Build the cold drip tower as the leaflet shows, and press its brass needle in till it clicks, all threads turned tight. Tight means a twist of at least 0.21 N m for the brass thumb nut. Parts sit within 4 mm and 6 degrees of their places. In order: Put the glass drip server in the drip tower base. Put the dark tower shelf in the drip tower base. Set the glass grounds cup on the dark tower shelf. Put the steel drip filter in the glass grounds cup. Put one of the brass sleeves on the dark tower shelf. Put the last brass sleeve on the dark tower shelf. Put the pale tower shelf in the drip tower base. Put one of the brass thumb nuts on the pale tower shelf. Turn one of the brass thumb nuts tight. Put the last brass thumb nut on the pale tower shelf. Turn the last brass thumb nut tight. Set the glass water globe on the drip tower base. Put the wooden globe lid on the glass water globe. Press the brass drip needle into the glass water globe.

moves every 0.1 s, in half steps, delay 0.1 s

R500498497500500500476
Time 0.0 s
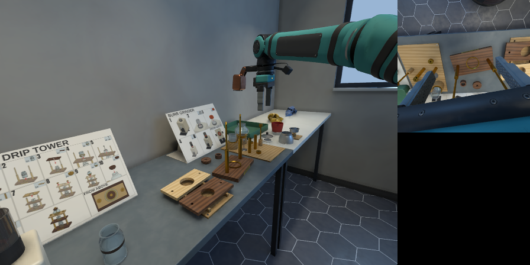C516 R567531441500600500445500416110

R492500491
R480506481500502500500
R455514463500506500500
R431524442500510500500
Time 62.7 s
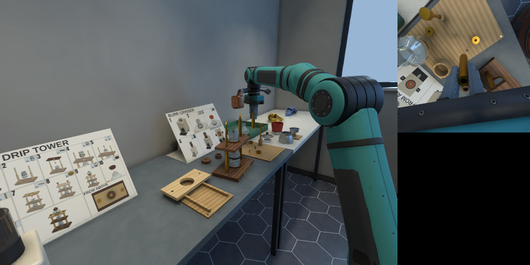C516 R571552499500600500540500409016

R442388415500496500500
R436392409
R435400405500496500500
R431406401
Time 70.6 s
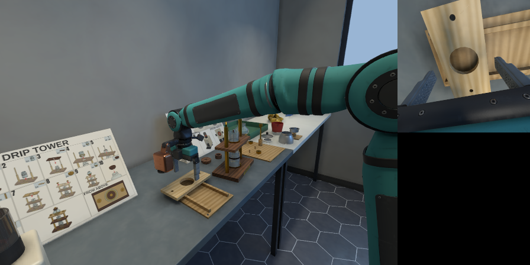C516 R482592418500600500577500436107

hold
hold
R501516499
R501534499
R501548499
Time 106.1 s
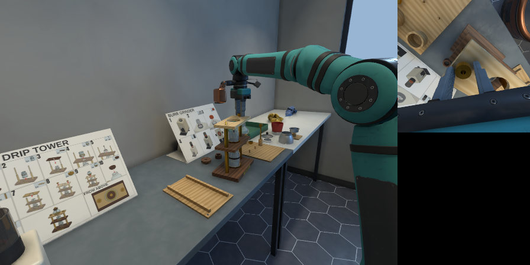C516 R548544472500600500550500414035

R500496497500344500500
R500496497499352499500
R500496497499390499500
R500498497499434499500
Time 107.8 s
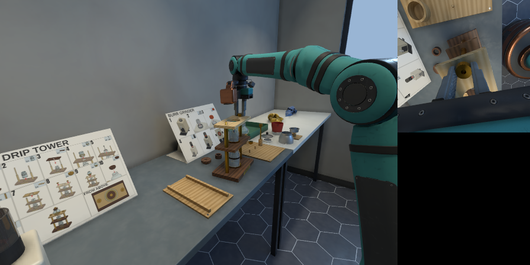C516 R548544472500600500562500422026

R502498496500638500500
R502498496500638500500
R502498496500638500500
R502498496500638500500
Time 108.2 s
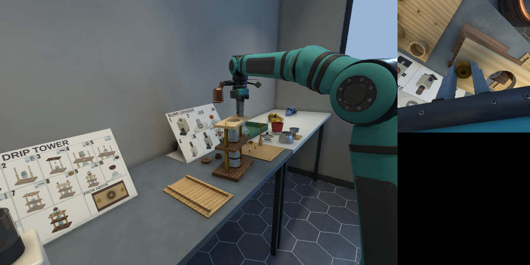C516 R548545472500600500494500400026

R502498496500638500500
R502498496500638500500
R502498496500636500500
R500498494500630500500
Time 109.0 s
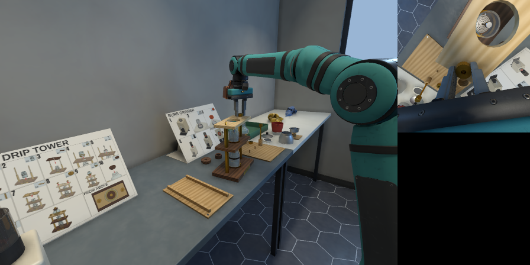C516 R548545472500600500401500486026

R500498494500560500500
R500498494500546500500
R500498494500536500500
R500498494500524500500
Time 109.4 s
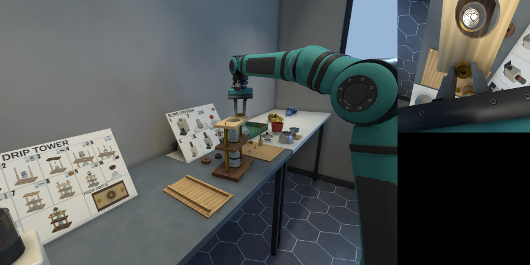C516 R548545472500600500401500517026

hold
hold
R500498497500500500500
hold
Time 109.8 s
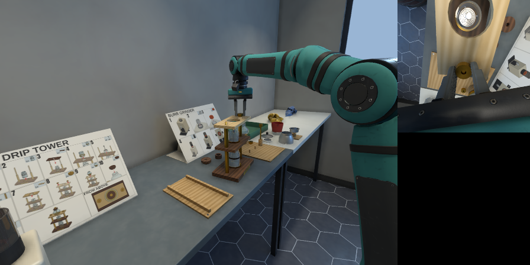C516 R548545472500600500403500523026

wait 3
R500496497500502500500
R500496497500512500500
R500496497500526500500
R500496497500534500500
R500496497500536500500
R500498497500534500500
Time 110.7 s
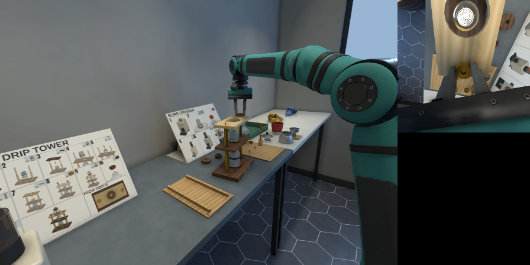C516 R548545472500600500406500533027

R500498497500530500500
R500498497500522500500
R500498497500514500500
hold
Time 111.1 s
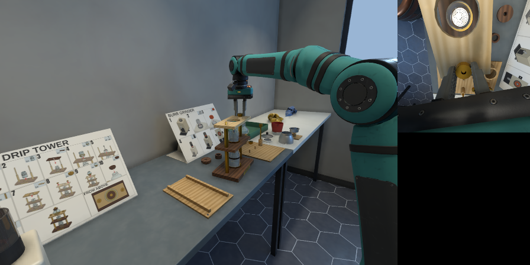C516 R548545472500600500411500546027

hold
hold
hold
R500496497501502501519
hold
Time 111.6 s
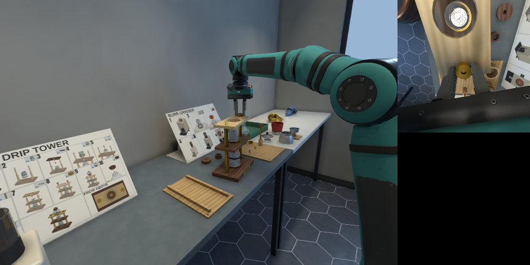C516 R548545472500600500412500547027

hold
hold
R502484496
R503462497
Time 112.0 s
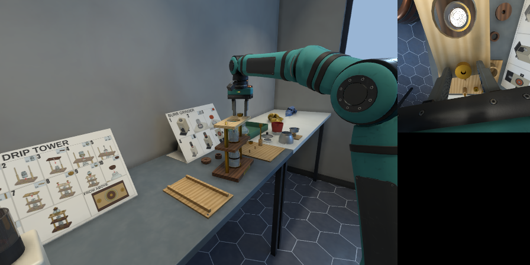C516 R548544472500600501412499548046

R506446503501494499500
R512444513504484496500
R519460526507472496500
R527484538512462495500
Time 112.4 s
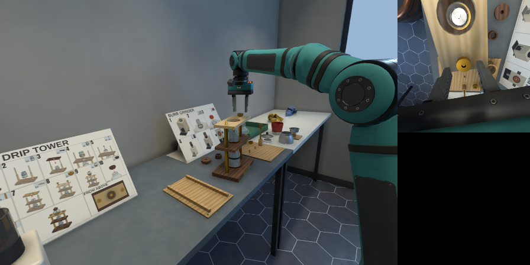C516 R549538473501600502410500544046

R530502545514456495500
R533512548516452496500
R534514550516450496500
R533516551517448498500
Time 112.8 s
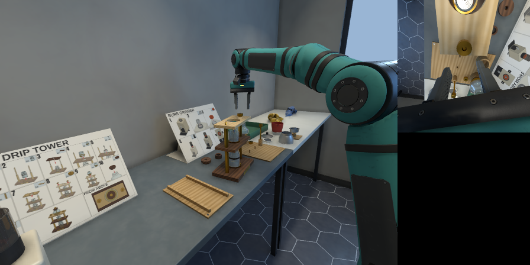C516 R554538480502600509403500523046

R533516551517448498500
R533516551518450499500
R532516550517450501500
R532516550518450502500
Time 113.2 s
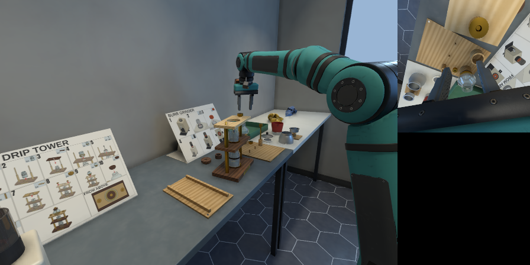C516 R559541489499599517400500495046

R532518550517450504489
R530518551517450504500
R530516551517450504500
R529516549517448506500
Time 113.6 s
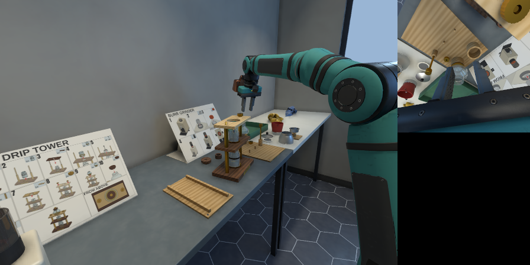C516 R563544497492597524405500469035

R529516549515448508500
R529516547515450508500
R529516547514450509500
R529516547515450511500
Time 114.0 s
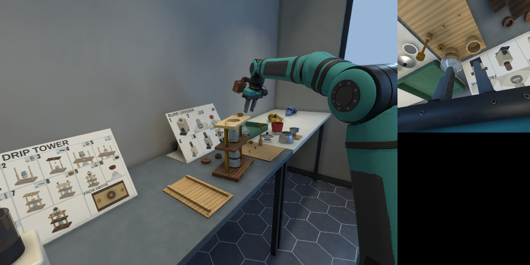C516 R568547505481594528417500444035

R529516547514450512500
R529516547512450513500
R528514545512450513500
R528516545509448513500
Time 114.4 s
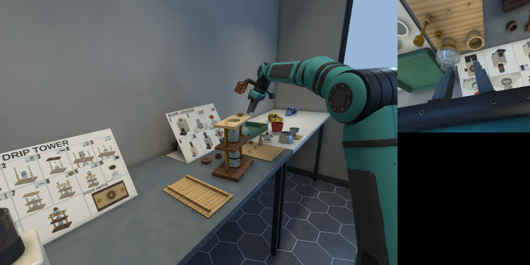C516 R572550512468591528435500424035

R528514545509448513500
R528516542508448515500
R528516542506450516500
R529516541506450516500
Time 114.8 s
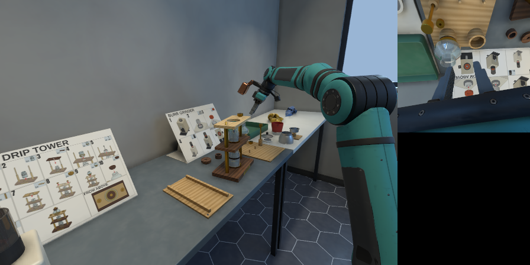C516 R576553519455587521458500409035

R529516541505450517500
R529516541504448516500
R529516541502448517500
R531516540501448516500
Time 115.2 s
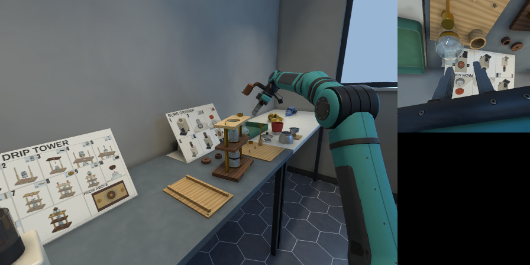C516 R580555526444582510484501401035

R529516538499450517500
R531518537499450517500
R528534534496450520500
R527560530495452524500
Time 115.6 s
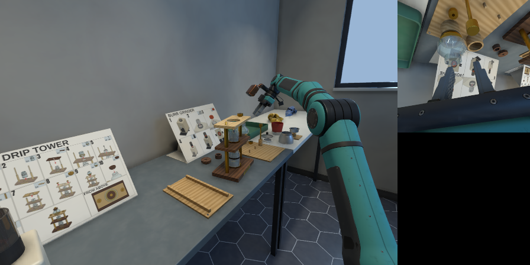C516 R585558532437577494511501401035

R519592521493458525500
R509616510490468528500
R500626500492478527500
R488624492492486521500
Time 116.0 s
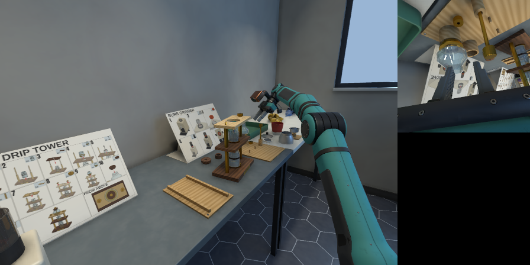C516 R588572536430568477532500405035

R481608488495492515500
R476584489
R482556489498498504500
R488530492
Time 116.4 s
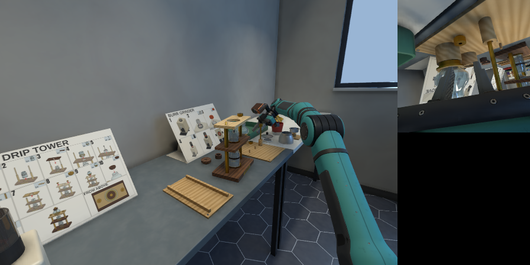C516 R585588535426561472536501407035

R495512494
hold
hold
hold
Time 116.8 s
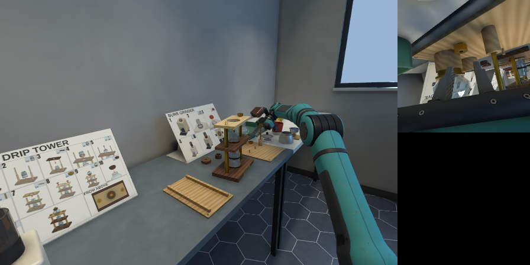C516 R584592534426560471536501407035

R494512497
R487526495
R481542491
R476548489
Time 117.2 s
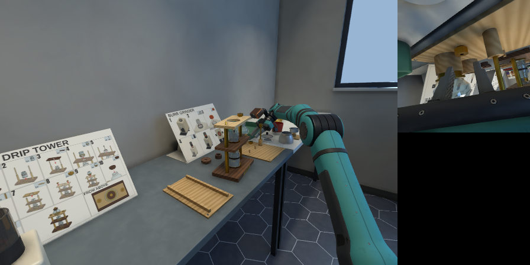C516 R582595534426560471536500407035

R478544488
R482536489500498500500
R489524494
hold
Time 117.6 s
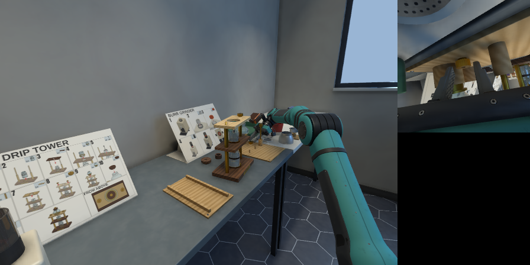C516 R579602533426560471537500407035

hold
R500498497500500500481
hold
hold
